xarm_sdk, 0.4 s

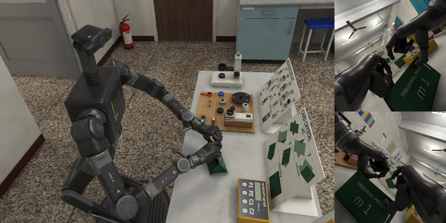R 525 -38 102, 59 39 -70, 59 39 71, 41, tips 15 8 117, 15 85 118, 6 43 74, -10 40 66, -21 39 60. L 544 20 90, 56 -44 -70, -55 44 -71, 0, tips 17 -42 103, 20 -54 108, 7 -43 68, -10 -41 61, -22 -40 55. Base. Camera 429 -951 1119, -10 77 -63, 99 6 -9
right.set_servo_cartesian([524.9, -38.3, 101.8, 134.7, 0.1, 123.6])
right.set_gripper_position(365)
right.move_thumb(14.6, 8.2, 117.0)
right.move_index(15.3, 85.5, 117.6)
right.move_middle(6.4, 43.3, 73.8)
right.move_ring(-9.7, 39.9, 66.2)
right.move_little(-20.9, 39.2, 59.7)
left.set_servo_cartesian([543.5, 19.6, 90.3, -134.6, 0.3, -128.6])
left.set_gripper_position(0)
left.move_thumb(17.2, -42.4, 103.1)
left.move_index(20.1, -53.7, 107.5)
left.move_middle(6.6, -43.3, 68.5)
left.move_ring(-9.7, -40.8, 60.9)
left.move_little(-21.5, -40.2, 54.5)
base.move(0.0, 0.0, 0.0)

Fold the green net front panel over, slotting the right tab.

right.set_servo_cartesian([537.0, -36.2, 95.2, 134.7, 0.0, 123.7])
right.set_gripper_position(362)
right.move_thumb(15.5, 8.2, 116.9)
right.move_middle(6.4, 43.3, 73.9)
right.move_little(-21.4, 39.1, 59.3)
left.set_servo_cartesian([542.4, 18.4, 85.8, -134.4, 0.2, -128.6])
left.move_thumb(17.2, -39.0, 104.9)
left.move_index(20.2, -52.6, 107.3)
left.move_middle(6.6, -43.4, 68.4)
left.move_ring(-9.8, -41.0, 61.6)
left.move_little(-21.3, -40.2, 54.4)
base.move(0.1, -0.1, 0.0)
